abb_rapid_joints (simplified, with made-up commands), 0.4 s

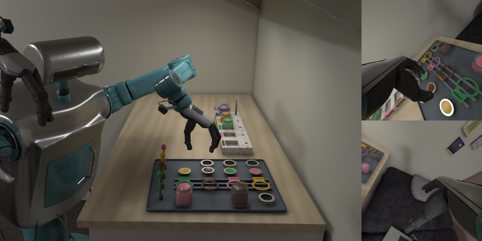R joints 170 60 -79 100 106 -115 45, 445 -314 360, 0 0 -100, 100 0 0, 96, tips 15 -12 123, 21 106 124, 4 106 125. L joints 141 42 -97 119 76 -94 95, 579 181 111, 0 0 -100, -94 -35 0, 54, tips 15 -12 125, 24 -81 125, 7 -81 125. Torso joints 55. Base. Camera 984 -692 566, -45 82 -36, 88 48 0
T_ROB_R: MoveAbsJ [170.2,59.5,-79.2,100.3,105.7,-114.8,45.1], v10, fine, tool0;
T_ROB_R: g_MoveTo 96.0;
T_ROB_R: Set_thumb [15.0,-12.0,123.1];
T_ROB_R: Set_index [21.2,105.6,124.3];
T_ROB_R: Set_middle [4.1,106.3,125.3];
T_ROB_L: MoveAbsJ [140.6,42.1,-96.8,119.4,75.7,-94.2,94.9], v10, fine, tool0;
T_ROB_L: g_MoveTo 53.7;
T_ROB_L: Set_thumb [14.8,-12.4,124.5];
T_ROB_L: Set_index [24.0,-81.2,125.2];
T_ROB_L: Set_middle [6.6,-81.0,125.1];
Set_torso [54.9];
Set_base [0.0,0.0,0.0];

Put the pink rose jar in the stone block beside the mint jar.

T_ROB_R: MoveAbsJ [170.3,59.5,-79.2,100.2,105.7,-114.8,45.1], v10, fine, tool0;
T_ROB_L: MoveAbsJ [138.8,22.4,-95.6,107.1,76.8,-95.3,101.7], v300, fine, tool0;
T_ROB_L: g_MoveTo 54.3;
T_ROB_L: Set_thumb [14.9,-12.8,124.5];
T_ROB_L: Set_index [23.9,-81.7,125.2];
T_ROB_L: Set_middle [6.6,-81.2,125.1];
